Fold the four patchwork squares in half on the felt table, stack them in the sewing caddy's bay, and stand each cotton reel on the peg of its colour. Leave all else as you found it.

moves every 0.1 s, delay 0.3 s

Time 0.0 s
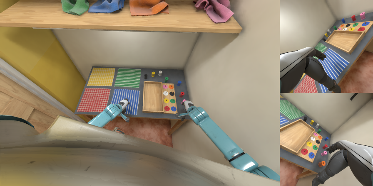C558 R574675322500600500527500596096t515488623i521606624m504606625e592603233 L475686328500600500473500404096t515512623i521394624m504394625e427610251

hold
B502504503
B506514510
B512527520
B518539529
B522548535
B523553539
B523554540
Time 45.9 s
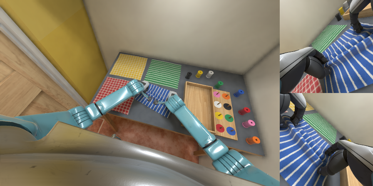C558 R547661330501600501540499592057t515517626i521586627m504591626e575605243 L509661349500600502460502408006t516458621i521440624m504435624e441605281

Rt500492498 Lt500516497m500493499
Lt500505498
Rt500504501i500499500m500499500 Lt500497501
Rt500515502i500493501m500496500 Lt500486503i500505501m500503500
Rt500506501i500498500m500499500 Lt500494501i500500499m500501500
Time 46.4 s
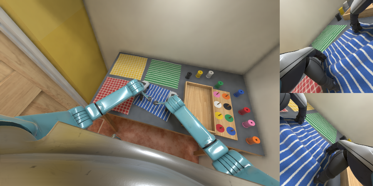C558 R547661330501600501540499592088t515494624i521597625m504597626e575605243 L509661349500600502460502408092t515509624i521402626m504404626e441605281

Rt500510501i500494501m500497500 Lt500494501i500501500
Rt500498500i500503500m500501500 Lt501483501i500509501m500505500
Rt500497500 Lt500501500i501500500m500500499
Rt500499500i500502500m500499500 Lt500488501i500508501m500505500
Rt500507500i500495500m500497500 Lt500506499i500495499m500499500
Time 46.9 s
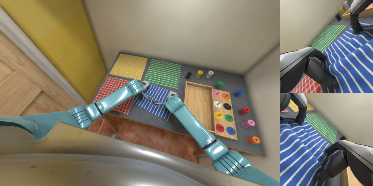C558 R547661330501600501540499592078t515500625i521593626m504595626e575605243 L509661349500600502460502408083t515502625i521404626m504405626e441605281

Rt500499500i500501500m500500499 Lt500500499i500499500m500502500
Rt500509501i500495501m500497500 Lt501488500i500507500m500506500
Rt500498499i500502499m500501500 Lt501474499i500517500m500511499
Rt500498499 Lt500505499i500498499m500497500
Rt500496499 L500501500t500513498
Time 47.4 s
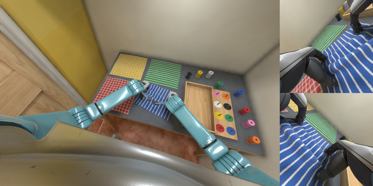C558 R547661330501600501540499592075t515502625i521592626m504593625e575605243 L509661349500600502460502408075t515497625i521407626m504408625e441605281

Lt499522498
Lt500515498
Lt500503500
Rt500502500i500498500 Lt500496501i500501500m500501500
Rt501507501i500495501m500498500 Lt500486502i500505501m500503500
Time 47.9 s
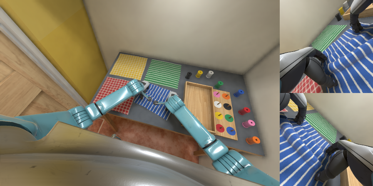C558 R547661330501600501540499592078t515500624i521594625m504594625e575605243 L509661349500600502460502408077t515499624i521407626m504407625e441605281

Rt500502500i500498500m500499500 Lt500497500i500501500m500501500
Rm500498500 Lt500490501i500506501m500503500
Lt500502499i500498499m501500500
Rt500499500i500501500 Li500499499m501500500
Rt500501500i500498500 Li500496499m500501500
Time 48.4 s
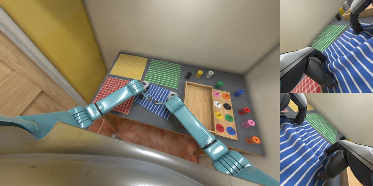C558 R547661330501600501540499592074t515503625i521590626m504593625e575605243 L509661349500600502460502408073t515497625i521409626m504408625e441605281

Rt500506501i500495501m500498500 Lt500496500i500502500m500503500
Rt500503500i500497500m500497500 Lt500498500m499502500
Rt500510500i500494500m500496500 Lt500494501i500505501
Rt501521499i500488500m500493500 Lt501486500i500510500m500504500
Rt500499500i500499500m500499500 Lt500499500i500501500m500501500
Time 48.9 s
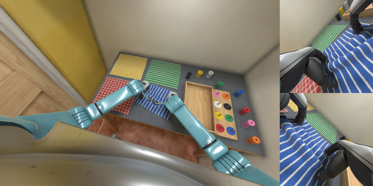C558 R547661330501600501540499592073t515502625i521589625m504592625e575605243 L509661349500600502460502408074t515497624i521408625m504410625e441605281

Rt500495500i500505500 Lt500502500
Rt500489500 Lt500508500
Rt500491499 Lt500506499
Lt500505499
Lt500502499
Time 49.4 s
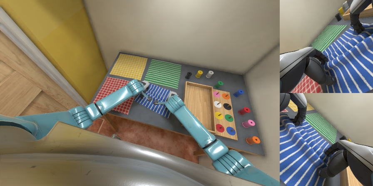C558 R547661330501600501540499592060t515510625i521584626m504587625e575605243 L509661349500600502460502408063t515491625i521414626m504412625e441605281

Rt500499500 Lt500499500
Rt500502500
Rt500504500i500499500m500498500 Lt500496501i500501500m500502500
Rt500507501i500498500 L500499500497500501500t500494501i500502500
Rt501518500i500490500m500494499 L500498500495500502500t500498500i500501500
Rt502531497i500481499m500490499 L500498501494500502500t500497500i500502500m500501500
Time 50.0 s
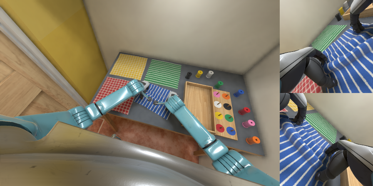C558 R547661330501600501540498592070t515503624i521588626m504588625e575605243 L509661349500600502460502408069t515496624i521412626m504412625e441605281

Rt502534494i500478497m500488498 L500498501494500502500t501487499i500508499m500505499
Rt500494500i500504500m500500501 L500499500496500502500t500497500i500504500m500504500
R500500500501500500500t499486502i500507501m500500501 Lt500492500i500505500m500504500
Rt499480503i500512501m500504501 Lt499502500i500501500
Rt499493501i500501500m500499500 Lt499500500i500502500m500502500
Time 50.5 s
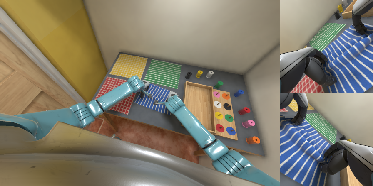C558 R547661330501600501540499592023t517534621i521568624m504576624e575605243 L509661349497600493460493409054t516486624i521418625m504416625e443603284

Rt500495500i500501500 L500500499t500499500i500502500m500501500
Rt500499500i500498500m500498500 Lt500493499i500505500m500502500
Ri500498500m500498500 Lt500498500i500503500m500504500
Rt500502500 L499500500t500492499i500505500
Rt500503500i500498500 Lt500500501i500501500m500501500
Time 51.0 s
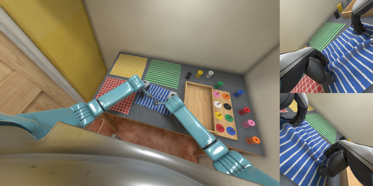C558 R547661330501600502540498592048t515516624i521579625m504579625e575605243 L509660348497600493460492409050t515485624i521421625m504419625e443603284

Rt500512498i500493499m500497499 L499501499t500498500i500503500m500505500
Rt500504500i500496500m500496500 Lt500495499i500505499m500503499
Rt500509499i500494499 Lt500499500i500501500m500501500
Rt500498501i500500501m500500501 Lt500499500i500502500m500503500
Rt500502500i500497500m500496500 L500500499t500494499i500504500
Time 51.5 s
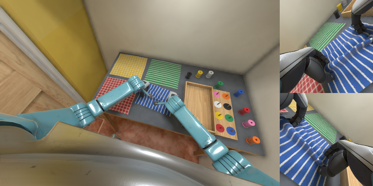C558 R547661330501600502540498592038t515521624i521574625m504576625e575606243 L508661348497600493460492409039t515480624i521426625m504424625e443603284

R500500500501500499500t500505499i500496499m500497499 Lt500500501i500501500m500501500
Rt500499501i500498500m500498500 Lt500499500i500502500m500504500
Rt500502500i500498500m500499500 Lt501491498i500506499m500504499
Rt501511498i500493499m500496500 Lt500499500i500501500m500501500
Rt502520494i500486496m500492498 Lt500497500i500501500m500501500
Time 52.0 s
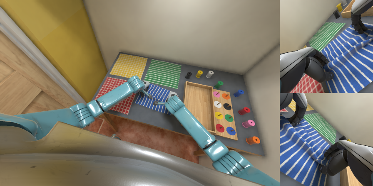C558 R548661330501600503540497592029t515525624i521569625m504571625e575606243 L508661348497600493460492409032t515475624i521430625m504427625e443603284

Rt501516495i500489497 Lt499505501i500497501m500500501
Rt500505499i500496499m500496499
Rt499497502
Rt499496503i500502502m500500501
Rt499495502
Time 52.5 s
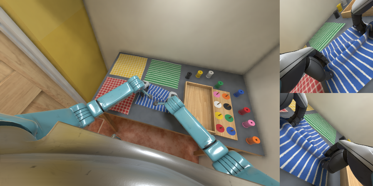C558 R548661330502600503540497592005t517541620i521558622m504564623e575606243 L508661348497600493460492409027t515473624i521432625m504430625e443603284

Rm500500501
Rt500497501m500499501
Rt500497501i500501501
hold
hold
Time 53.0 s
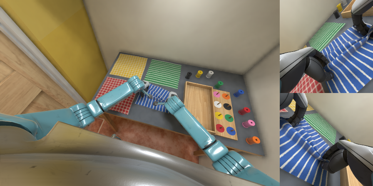C558 R547661330501600503540497592011t515535623i521560624m504564625e575606243 L508661348497600493460492409030t515475624i521431626m504430625e443603284

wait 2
L500500501t500498500i500502500m500502500
Rt500499501 L500500502501500499500t501496499i500503499
R500500500499500501500t500497501i500502500 L500500502502500499500t501484496i500511497m500505498
Rt500498501i500501500 Lt500496500i500505500m500505500
R500499500t500499500m500499500 L500500500502500499500i500502501
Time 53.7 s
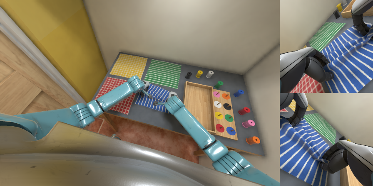C558 R547661330502600503540497592014t515533624i521561625m504563625e575606243 L508661348497600493460492409029t515475624i521431626m504431625e443603284

Rt500502500i500497500m500498500 Lt499503502i500500502m500503501
R500499500499500500500t500506498i500497499 L500500499502500499500t500500501i500503500m500505500
Rt502518494i499489496m500495498 Lt500497501i500505500m500505500
Rt503529487i499482492m500491495 L500500499502500500500t500496500i500505500m500505500
Rt504530485i499480491m500489495 L500499500502500499500t500495500i500505500m500505500
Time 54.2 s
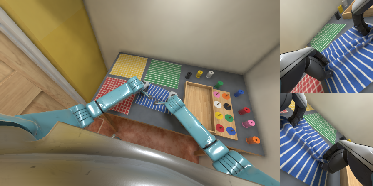C558 R547661330501600502540498592014t515533624i521561625m504562625e575606243 L508661348499600496460496409017t515469624i521438626m504437625e442604283

R500500501499500501500i499483492 Lt500495500i500506500m500505500
R500499501i499482492 L499500500501500499500t500495500i500506500m500505500
Rt504526486i500481491 L500500500t500495500i500506500m500505500
Rm501491496 L500500500501500500500t500494500i500507499m500505500
Rt505527486i501480491 Lt500494500i500507498m500506500
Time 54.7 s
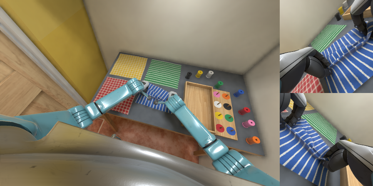C558 R547661330500600500540500592000t514543621i517556623m504558623e575605243 L508660348500600499460499409003t515463625i521445626m504445626e441604282

Ri494482492m500492497 Lt501492499i500506498m500503499
Rm500492497 Lt502478492i498514494m500508495
R500499500i496480491 L500499500t505464483i497523489m501513492
R501496500t507524487m502491496 L500496500t506458477i496527485m501516491
R501492500i501478489m502490496 L499493500
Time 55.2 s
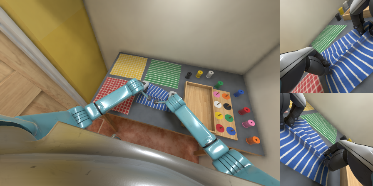C558 R547661330500600500540500592000t514547620i523555624m504556623e575605244 L508660348500600500460500408000t514463626i522449626m504448627e441604281

R500488500 L500488500
R500484500t506524487i496479490 L500485500
R501483501i498478489 L500484500500499500500
R501484502500499500500m501489495e506496505 L499484500500498500500
R501484503500498500500t506525486 L499484500500498500500
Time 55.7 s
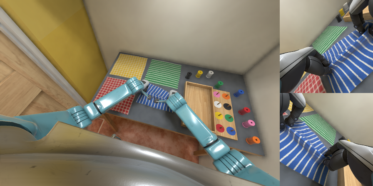C558 R547657330500600500540500592000t513547620i521555625m504557624e575605244 L508657348500600500460500409000t515461625i522449626m506449626e440604281

R501485503500498500500 L500485499500498500500
R501488503500498500500 L500488499500498500500t505460478
R501492502 L500492499
L500496500
R500499500 L500498500500499500500
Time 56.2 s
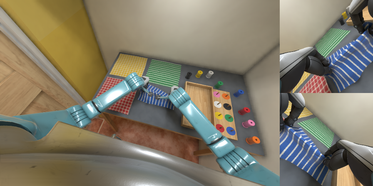C558 R548649331500600500538500593000t513547620i522555625m504557624e578604245 L508649348500600500462500407000t515461625i522449626m506449626e440604282

hold
L500500500
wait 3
R501497502500499500500 L500497502
R502493504 L501493503
R504489507500498500500 L502489505500499500500
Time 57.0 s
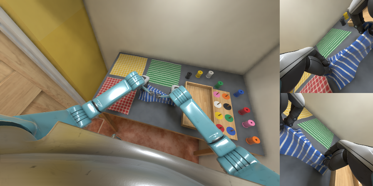C558 R548647331500600500537500593000t513547620i522555625m504557624e578603246 L508647348500600500464500407000t515461625i522449626m506449626e440604282

R505486509500498500500 L502486505500498500500e503496509
R505484510500497500500 L502484505500497500500
R505483509500497500500 L502484503500496500500
R505483509500496500500 L502484502500496500500
R505484507500496500500 L502483501500496500500
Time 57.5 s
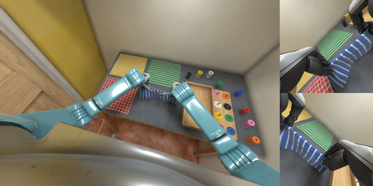C558 R549643334500600500535500594000t513547620i522555625m504557624e579602248 L509643349500600500465500406000t515461625i522449626m506449626e441603284

R504486506500496500500 L502486500500496500500e504497506
R503490504500497500500 L502490500500497500500e501496507
R501494502 L501495500
hold
R500500500
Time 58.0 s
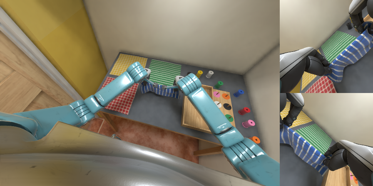C558 R552635338500600500528500596000t513547620i522555625m504557624e582599252 L510634350500600500472500404000t515461625i522449626m506449626e443602287

hold
hold
hold
hold
R500501499501500499500 L500501499501499500500
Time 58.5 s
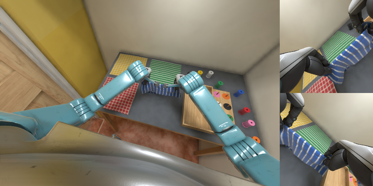C558 R552633339500600500527500596000t513547620i522555625m504557624e583598253 L510633350500600500473500404000t515461625i522449626m506449626e443601288

R500502499503500499500 L500502499503499499500
R500504498507500498500 L500504498507500498500
R500506498510500497500 L499507498510500497500
R500509496513500496500 L499509496513500497500
R500511495514500496500 L499511495514500496500
R500513494513500496500 L499513494513500496500
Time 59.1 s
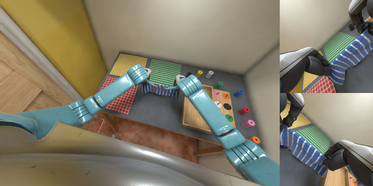C558 R552634338502600507527493596000t513547620i522555625m504557624e583600251 L510634350502600507473507404000t515461625i522449626m506449626e442602286

R499514494512500497500 L499514494512500497500
R498515493510500497500 L498515493510500497500
R497516490508500498500e500505483 L497516490508500498500
R496517486507500498500 L495517486507500498500
R496517483506500498500 L495518483506500498500
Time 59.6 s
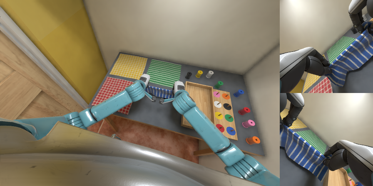C558 R552640337508595529526470592000t513547621i522555625m504557624e583604240 L510640348508595529474530408000t515461625i522450626m506449626e437606276

R494517480504500499500 L494517481504500499500
R494515480 L494515480502500499500e492503484
R495514481501500500500 L495514481
R495513482 L495513481501500500500
R494512481 L494511481
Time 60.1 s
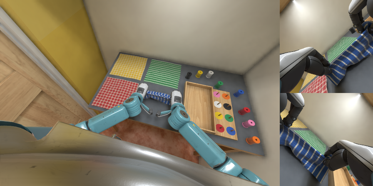C558 R550649329511592539525460588000t513547621i522555625m504556624e582607230 L508649341511592538475540412000t515461625i522450626m506449626e433609266

R494511480 L494511480
R494509479 L494510480
R495508480e501500487 L494509480
R496507482 L495507482
R496506485 L496505485
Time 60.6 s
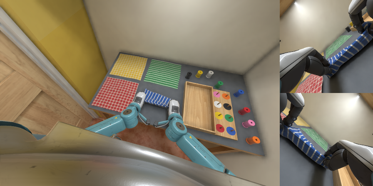C558 R547655319511591539525459588000t513547621i522555625m504556624e581609222 L505655330511591539475541412000t515461625i522450626m506449626e429610257

R497504490 L497503490
R498502494 L498502494
L499501497
R500500499
hold
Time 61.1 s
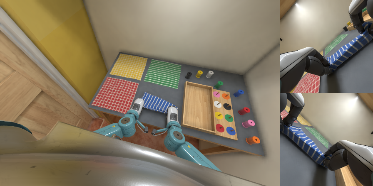C558 R545658311511591539525459588000t513547621i522555625m504556624e581609216 L503658323511591540475541412000t515461625i522450626m506449626e427610251

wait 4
Rt506523488i498480490m501490495 Lt505463481i496524488m499513493
Rt504511496i498488495m500494498 Lt503477490i498513494m499505496
R500500499t503493502i499500499m500501500 L500500499t501494497i499499499m499498498
Rt502487504i500504501m500503501 L499500498499500500500t501504499i499488501m500491500
R499499497499500500500t503483504i500507501m501506501 L499500497t501500499i498495500m500497500
R499499497t502485503i500507501m501507501 L499499497t500506499i499491499m500492500
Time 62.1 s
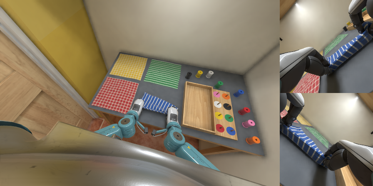C558 R545658311511591539525459588000t513547621i521555625m504557624e581609215 L503658322511591539475541412000t515462626i522450626m504449626e426610250

R499499496t501492500m500505500 L499499497t500504500i500497499m500496500e497500502
R499499496499500500500i500503500m500503500 L499499496499500501500t500508500i500493500m500492500
R498499495i500503500m500503500 L498499495498500501500t500504500i500497500m500497500
R498499493498500501500t500497500i500504500m500504500 L498498493498500500500t500508500i500494500m500494500
R497499489497500501500t499496500i500505500m500504500 L497498490497500500500t500504500
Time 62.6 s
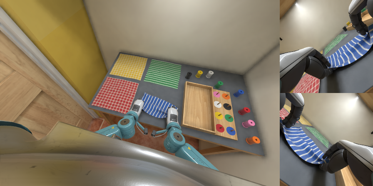C558 R544658309511592538525460588019t515529625i521563626m504563625e581609215 L502658321511592539475540412010t515465624i521440625m504440625e425610250

R496497486496500501500t499495501i500505500m500505500 L496498486496500501500t500507500i500493500m500493500
R496496486495500501500t500496500 L496496486495500502500t500504500i500496500m500496500
R496494487495500502500t500495500i500504500m500505500 L496495487495500502500t500507500i500494500m500494500
R497492490493500502500 L497492490493500502500t500504500
R498487492491500502500t500495500i500505500m500505500 L498487492491500502500t500506500i500494500m500494500
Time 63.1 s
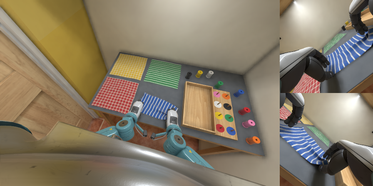C558 R543657304510593534525464590028t515525624i521569626m504569625e581609212 L501657316510593534475536410026t515473624i521433625m504433625e423609248

R499485496490500503500m500503500e505499509 L499484496490500503500
R500485501489500503500t500495500i500505500m500504500 L500485500489500503500t500505500i500495500m500495500
R502488506489500503500m500503500 L502488505489500503500t500505500
R502490509490500503500t500497500i500503500m500503500 L503491509490500503500i500497500m500497500
R502493509492500502500t500498500m500502500 L503493509492500503500
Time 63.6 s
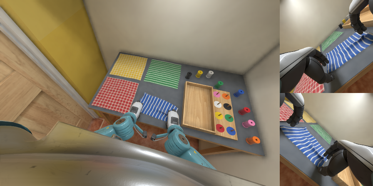C558 R542652299506597522526478594041t515519624i521575626m504575625e583609211 L499652311506597521474522406041t515481624i521425625m504425625e422609249

R501495507495500502500 L502495507495500502500
R501497504497500501500 L501497504497500501500
hold
R501500501
hold
